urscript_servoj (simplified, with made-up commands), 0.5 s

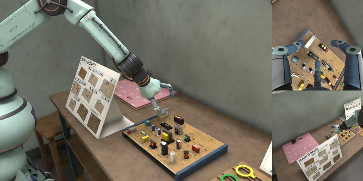R joints 38 51 87 68 25 -24, 575 -352 124, 55 1 -83, 25 -96 15, 82, tips 0 -49 147, 42 24 146, -42 25 147. Torso joints 311. Base. Camera 5 -1162 626, 44 80 -40, 85 -52 -9
servoj([0.6670, 0.8941, 1.5163, 1.1865, 0.4438, -0.4272])
rq_move(108)
set_thumb([0.000, -0.049, 0.147])
set_index([0.042, 0.024, 0.146])
set_middle([-0.042, 0.025, 0.147])
set_torso([0.311])
set_base([0.000, 0.000, 0.0000])

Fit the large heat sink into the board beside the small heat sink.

servoj([0.4457, 0.8753, 1.5027, 0.9373, 0.3354, 0.2124])
rq_move(106)
set_thumb([0.000, -0.049, 0.146])
set_index([0.043, 0.024, 0.146])
set_middle([-0.042, 0.024, 0.147])
set_base([0.000, 0.000, 0.0001])
